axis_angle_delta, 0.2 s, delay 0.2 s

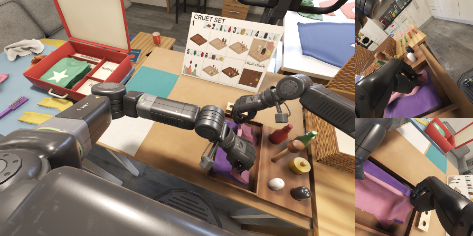R 474 -94 80, -1 -12 -99, 3 99 -12, 0, tips 15 44 122, 20 57 125, 4 54 125, -12 50 121, -28 53 109. L 292 -105 78, 0 -12 -99, 2 99 -12, 0, tips 16 -45 122, 21 -58 125, 4 -54 124, -13 -51 122, -28 -53 110. Base. Head 20 54. Camera 81 24 607, 51 20 -84, 34 -94 -2

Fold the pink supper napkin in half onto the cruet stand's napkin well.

right position: 0.1 1.2 -0.9; rotation: -0.87 -0.50 -0.01 0.8; thumb: 0.1 1.2 -0.5; index: 0.0 -1.0 -0.4; middle: 0.0 -0.5 -0.2; ring: 0.0 0.0 0.0; little: 0.0 0.0 0.0
left position: 0.0 1.5 -0.8; rotation: -0.98 0.20 0.00 0.9; thumb: 0.1 -1.1 -0.5; index: -0.1 1.2 -0.4; middle: 0.0 0.2 -0.1; ring: 0.0 0.0 0.0; little: 0.0 0.0 0.0
base: 0.0 0.0 0.0
head: -0.1 0.0
